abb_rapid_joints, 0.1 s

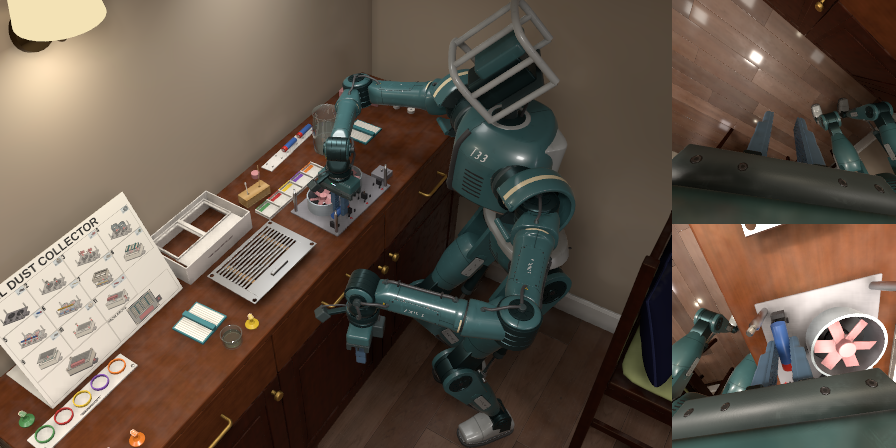R joints 75 44 -79 114 -99 95 -150, 408 -158 52, 0 0 -100, 63 -78 0, 17. L joints 86 62 -81 93 88 -95 5, 481 355 107, 0 0 -100, -45 -89 0, 29. Torso joints 376. Base. Camera 705 1220 1359, -14 -70 -70, -97 23 -4
T_ROB_R: MoveAbsJ [75.3,43.9,-79.3,113.7,-99.4,94.5,-150.4], vmax, fine, tool0;
T_ROB_R: g_MoveTo 16.6;
T_ROB_L: MoveAbsJ [86.0,61.7,-81.1,93.0,88.4,-95.3,4.5], vmax, fine, tool0;
T_ROB_L: g_MoveTo 28.7;
Set_torso [375.6];
Set_base [0.0,0.0,0.0];

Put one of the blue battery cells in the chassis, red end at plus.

T_ROB_R: MoveAbsJ [74.4,43.8,-79.9,113.5,-100.5,93.6,-150.5], vmax, fine, tool0;
T_ROB_R: g_MoveTo 0.0;
Set_base [0.1,0.2,0.0];
